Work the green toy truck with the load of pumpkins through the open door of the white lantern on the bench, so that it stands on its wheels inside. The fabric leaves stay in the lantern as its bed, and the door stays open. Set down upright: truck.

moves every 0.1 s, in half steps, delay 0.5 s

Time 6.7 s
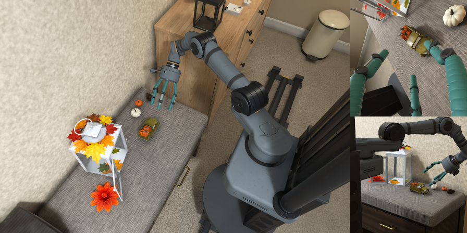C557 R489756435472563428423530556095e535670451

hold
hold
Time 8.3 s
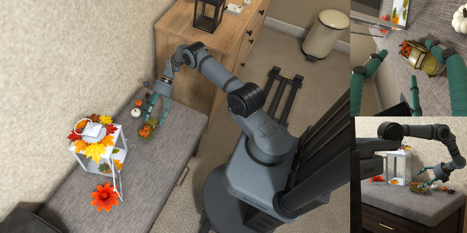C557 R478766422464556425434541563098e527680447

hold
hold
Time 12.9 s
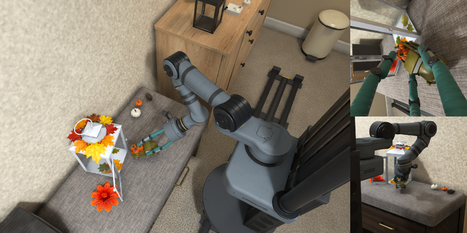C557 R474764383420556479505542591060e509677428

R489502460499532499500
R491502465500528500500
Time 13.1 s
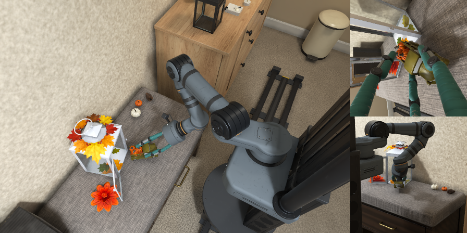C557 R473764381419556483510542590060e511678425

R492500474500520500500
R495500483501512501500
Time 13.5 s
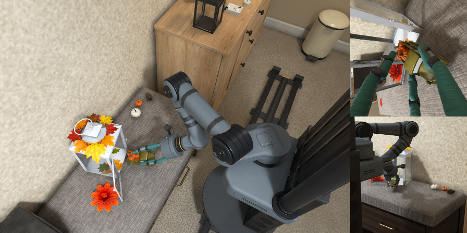C557 R470764371417556503532542585060e507678399

R500498500
hold
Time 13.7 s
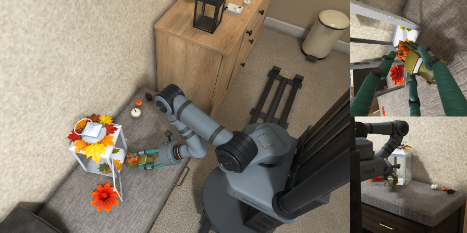C557 R469764369418557510539542582060e500678384

R497500500501500501500e507494496
R493500501e509492492
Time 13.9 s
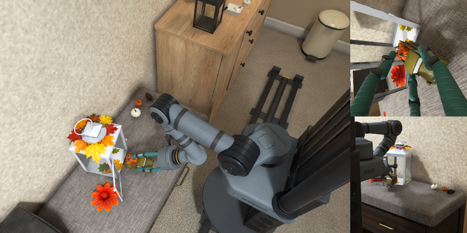C557 R469765366419556516545542579060e497678376

R489498503501502501500e499490484
R477500505e492486480
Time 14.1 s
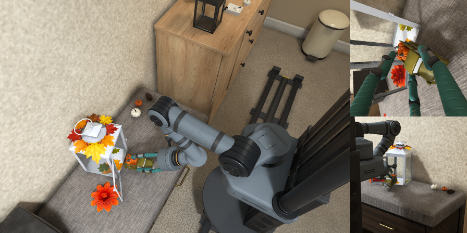C557 R469764366419556517546541579060e497678374

R465502509500502500500e486478477
R453502512e483474474
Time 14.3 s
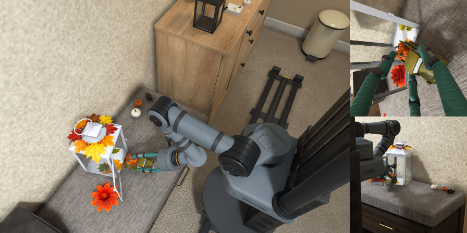C557 R469764366419556517546541579060e496678374

R446500513500502500500e478474474
R443500513e478480477
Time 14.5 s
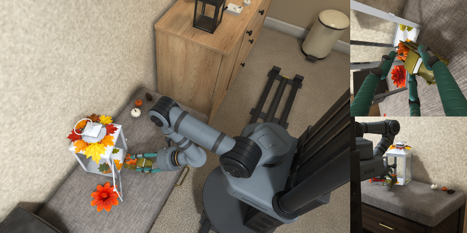C557 R468765366419556518545541579060e497677373

R443500513
R440502513
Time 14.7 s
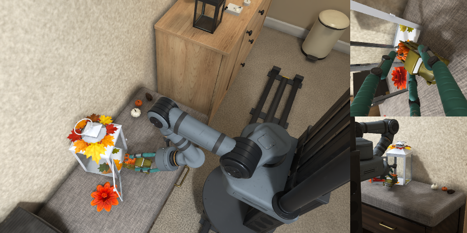C557 R465765366419556518546541579060e496676371

R440498513
R443498513
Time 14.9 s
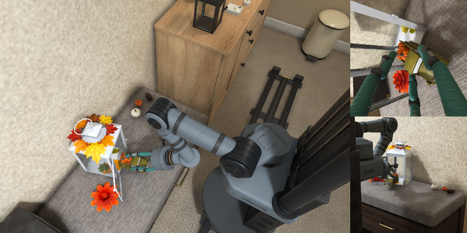C557 R460765368419556519546542578060e494673369

R443500513
R448502512
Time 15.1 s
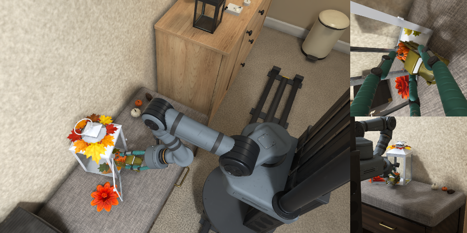C557 R456765369419555519547542578060e492671366

R453502509
R463504508
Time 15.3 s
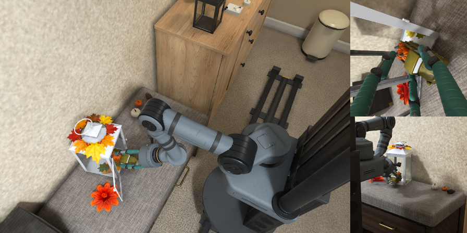C557 R448766371419556519547542578060e490669365

R473506507
R482508504
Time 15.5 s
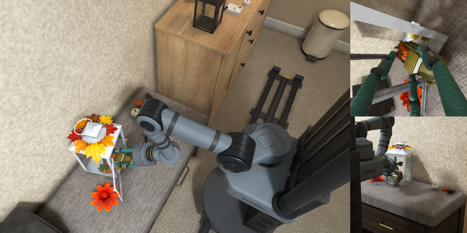C557 R441766372419556519547542578060e488668364

R490510501
R496510501
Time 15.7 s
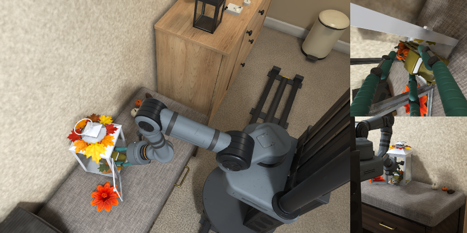C557 R435766374419556519547542578060e487667363

R499510501
R500506500
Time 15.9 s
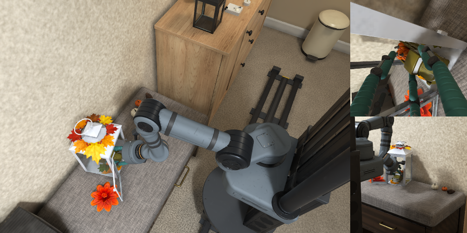C557 R431767375419556519547542578060e486667363

R500504500
hold
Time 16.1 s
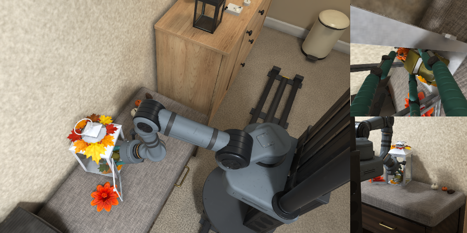C557 R429768375419556519547542578060e486668363

hold
hold
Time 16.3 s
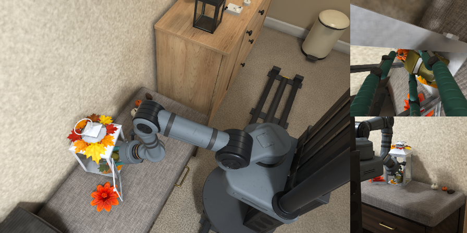C557 R428769375419556519547542578060e485669363

R500500500
hold
